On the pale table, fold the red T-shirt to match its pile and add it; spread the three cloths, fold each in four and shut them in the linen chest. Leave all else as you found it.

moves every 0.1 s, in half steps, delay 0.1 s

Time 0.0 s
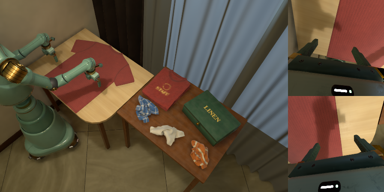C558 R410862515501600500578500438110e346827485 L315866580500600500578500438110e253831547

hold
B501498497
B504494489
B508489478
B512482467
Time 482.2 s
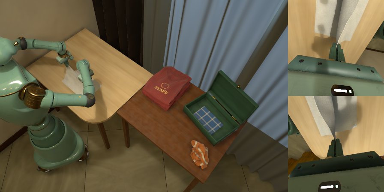C558 R400870517499600499566501575002e413815447 L352870562499600499433499425002e281815567

R530554533498500502500 L530554533
R527556531498500502500 L527556531498498500500
R523556527 L525554527498498502500
R521554525498500500500 L521552525498500502500
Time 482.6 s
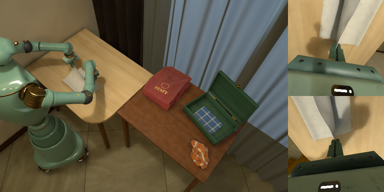C558 R406880524497600497566504575002e409818453 L358880569498600497434496425002e287817563

R519550523498500500500 L519548521
R517544521 L519544519500500500500
R515540515500500500500 L517540517500500502500
R513538513 L515536515
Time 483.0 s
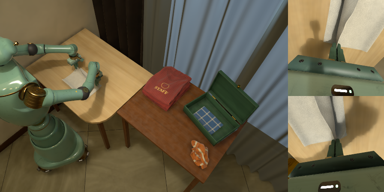C558 R411892529496600495566506575002e401819464 L363892574496600495434493425002e300817555

R511532514500500500500 L513530511500500500500
R506524510 L508524508
R504516506 L504516506
R502510502 L502510504
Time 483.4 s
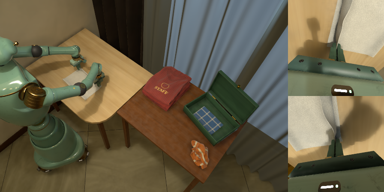C558 R413898532495600495566507575002e397818469 L365898576495600494434492425002e306816551

R502502502
hold
hold
hold
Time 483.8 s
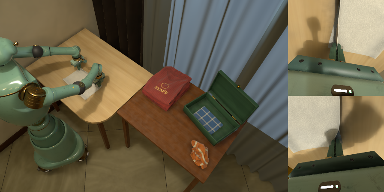C558 R413899532496600495566507575002e395817471 L365899577496600495434493425002e308815550

hold
R500500500500500500510 L498502498502500500510
R500500500502500498509 L500502500504500498509
R502498504504500496500 L502502502504500496500
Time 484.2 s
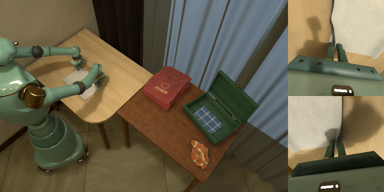C558 R413899532496600496566506575011e395818470 L365899577496600496434495425011e307816551

R504498506506502494505 L504500504506500494505
R508498510508502492500 L508500510510500492500
R513500511512500489500 L513500513512500489500
R521500521517500485500 L519500521515500485500
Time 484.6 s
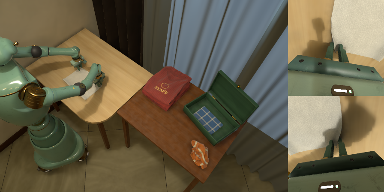C558 R415899534502600502567497575016e397819468 L367899579502600502434503425016e304818552

R523498527519500483509 L523498525519502483508
R517490519515500487500 L517490519517500485500
R506480506510500492510 L506480508510500492511
R500460498508500494500 L498460498506500496500
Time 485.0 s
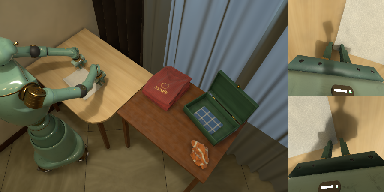C558 R419897538512599512566483574035e400820464 L371897583512598513434518427035e299819555

R496442494504500496505 L496444494504500496505
R494444492502500498500 L492444492
R494458494 L492458492
R496476496 L496478496500500500500
